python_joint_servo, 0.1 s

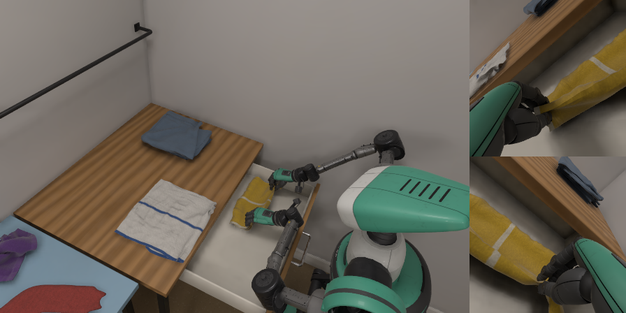R joints 42 97 -73 116 2 -21 89, 445 -425 773, 22 -3 -98, 98 0 22, 0, tips 14 40 125, 22 53 126, 3 53 126, -13 47 122, -27 49 109. L joints 63 -7 -93 83 3 -86 90, 443 -196 768, 24 -2 -97, -97 8 -24, 0, tips 17 -62 119, 22 -76 125, 4 -75 124, -12 -73 121, -28 -76 109. Torso joints 219. Base. Camera 267 681 1952, 25 -70 -67, -91 -41 9
right.servo_j([0.741, 1.697, -1.275, 2.028, 0.043, -0.362, 1.551])
right.gripper.move(0.000)
right.move_thumb(0.014, 0.040, 0.125)
right.move_index(0.022, 0.053, 0.126)
right.move_middle(0.003, 0.053, 0.126)
right.move_ring(-0.013, 0.047, 0.122)
right.move_little(-0.027, 0.049, 0.109)
left.servo_j([1.093, -0.117, -1.626, 1.457, 0.057, -1.510, 1.575])
left.gripper.move(0.000)
left.move_thumb(0.017, -0.062, 0.119)
left.move_index(0.022, -0.076, 0.125)
left.move_middle(0.004, -0.075, 0.124)
left.move_ring(-0.012, -0.073, 0.121)
left.move_little(-0.028, -0.076, 0.109)
torso.move(0.219)
base.move(0.000, 0.000, 0.000)

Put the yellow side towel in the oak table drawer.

right.servo_j([0.742, 1.701, -1.319, 2.032, -0.034, -0.360, 1.620])
right.move_thumb(0.020, 0.079, 0.105)
right.move_index(0.019, 0.032, 0.116)
right.move_middle(0.005, 0.040, 0.119)
right.move_little(-0.027, 0.050, 0.109)
left.servo_j([1.028, -0.115, -1.610, 1.462, 0.005, -1.516, 1.558])
left.move_thumb(0.020, -0.081, 0.106)
left.move_index(0.021, -0.060, 0.122)
left.move_middle(0.004, -0.070, 0.123)
left.move_ring(-0.012, -0.071, 0.121)
